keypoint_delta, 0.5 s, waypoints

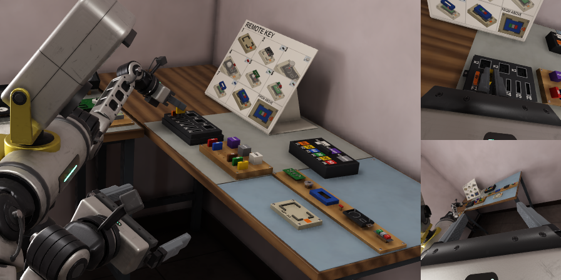R -51 504 928, 50 15 85, 77 37 -52, 110. L -41 716 2039, 72 57 40, 48 0 -88, 7. Base. Camera 792, 3 37 93, 100 -7 0

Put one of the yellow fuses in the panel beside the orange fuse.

R501500500 L500530500496500507504500493 B499500500
